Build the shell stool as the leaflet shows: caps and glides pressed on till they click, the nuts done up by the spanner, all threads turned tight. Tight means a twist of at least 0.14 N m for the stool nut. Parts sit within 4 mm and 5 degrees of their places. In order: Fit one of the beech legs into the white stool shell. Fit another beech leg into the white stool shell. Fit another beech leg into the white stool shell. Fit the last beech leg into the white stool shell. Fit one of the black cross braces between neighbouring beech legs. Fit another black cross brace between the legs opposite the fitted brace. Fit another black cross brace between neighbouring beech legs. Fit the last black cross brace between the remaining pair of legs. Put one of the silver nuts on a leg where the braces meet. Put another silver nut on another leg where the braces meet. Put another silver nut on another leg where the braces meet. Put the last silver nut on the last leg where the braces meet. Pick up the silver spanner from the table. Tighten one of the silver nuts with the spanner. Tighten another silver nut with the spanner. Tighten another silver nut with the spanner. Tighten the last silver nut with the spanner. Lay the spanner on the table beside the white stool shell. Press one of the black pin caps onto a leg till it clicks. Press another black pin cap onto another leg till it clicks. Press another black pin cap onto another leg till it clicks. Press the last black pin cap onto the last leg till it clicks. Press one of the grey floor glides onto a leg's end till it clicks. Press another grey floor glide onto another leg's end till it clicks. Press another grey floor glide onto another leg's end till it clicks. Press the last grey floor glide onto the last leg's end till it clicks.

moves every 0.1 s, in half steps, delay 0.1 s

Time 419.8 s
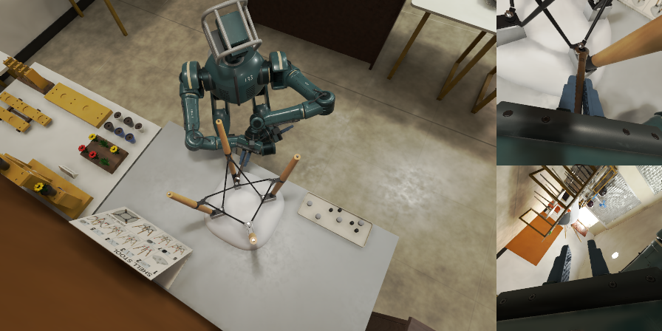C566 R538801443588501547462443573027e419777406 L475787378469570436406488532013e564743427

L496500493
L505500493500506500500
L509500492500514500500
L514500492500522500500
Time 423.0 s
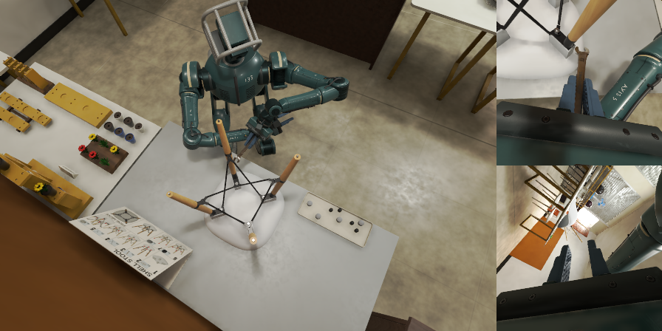C566 R537790448587501549464435566027e418771405 L479768398445571456429488569013e581736443

L439398521491506505500
L438394505488504507500e453444486
L436394497485502506500e450442489
L437394490482502505500e444444491
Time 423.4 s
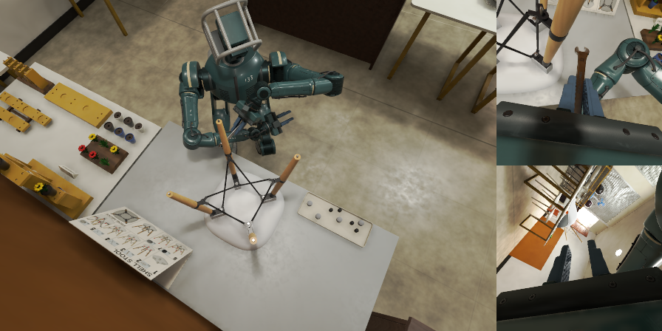C566 R537790448587501549463435566027e418771405 L466745401441565452432492572013e570724440

L436396486481502504500
L437396483481502504500
L433398483480500502500
L431402480479498500500
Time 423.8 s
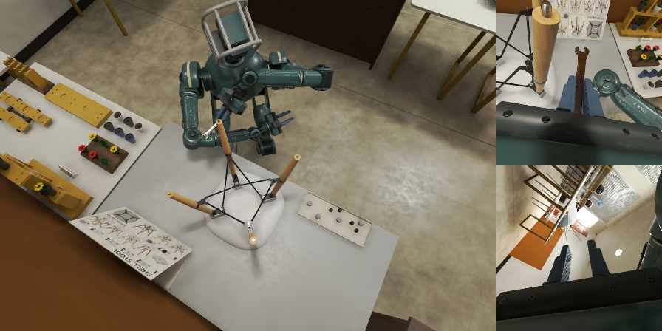C566 R537790448587501549463435566027e418771405 L452723398439557444433501574013e556713438

L430414471478496499500
L437426458479496496500
L448444458481496495500
L460458470486496496500
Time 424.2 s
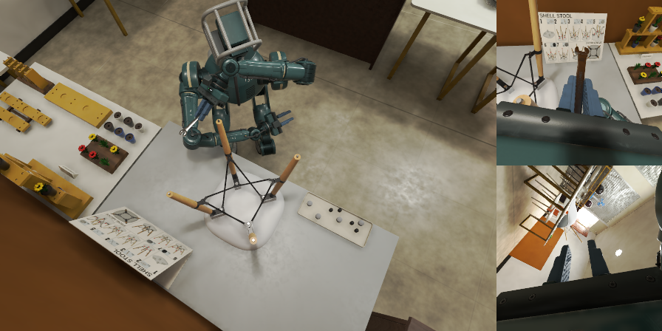C566 R537790448587501549463435566027e418771405 L437706391443550435431513571013e538705439

L479476484492498498500
hold
hold
L502500499
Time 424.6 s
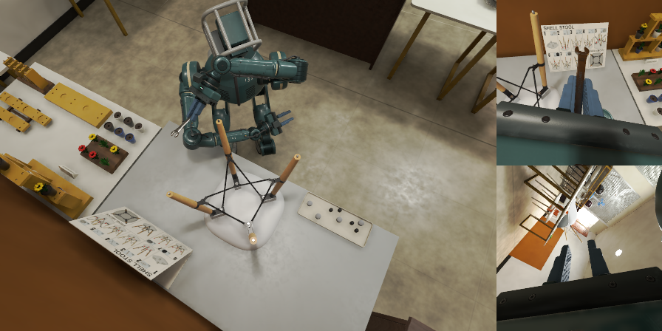C566 R537790448587501549464435566027e418771405 L435703389444548433430517570013e534704439

hold
B500499496
B500497489
B500494480
B500492473
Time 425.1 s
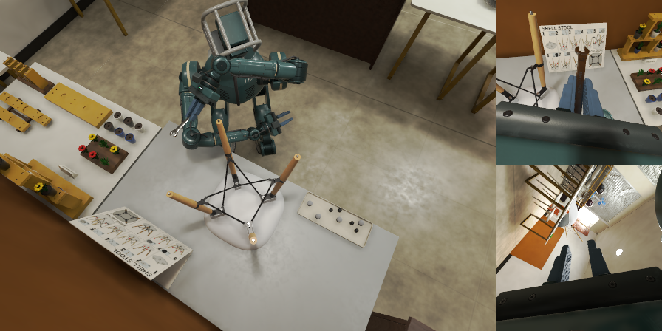C566 R535790446588501547465435567027e414771406 L432703389442548434432516571013e531704437

B500489465
B499487458
B499485451
B499484445
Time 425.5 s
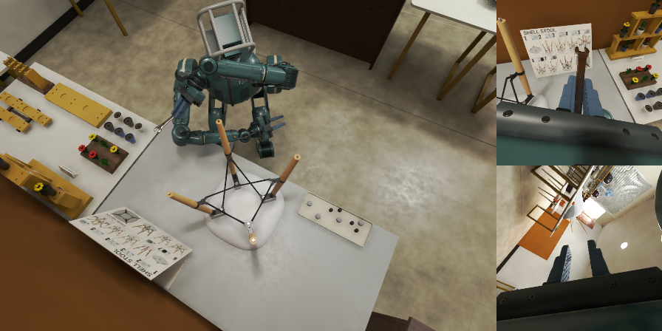C566 R523790439593501537473435571027e397771414 L414703394435548441441516579013e517704429

B499482439
B498480434
B498479430
B498478427
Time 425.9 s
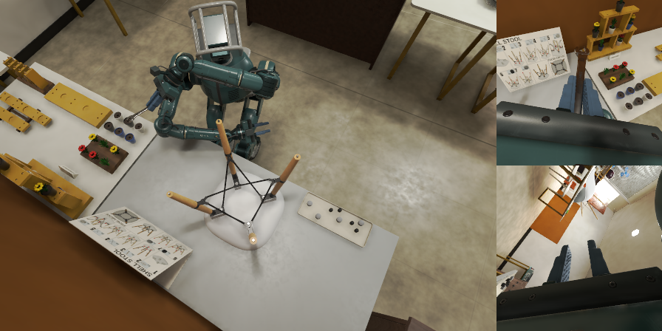C566 R502790429598501518487435575027e373771429 L386703406425548455457516589013e493704421

B498477423
B498476421
B498476419
B498476418
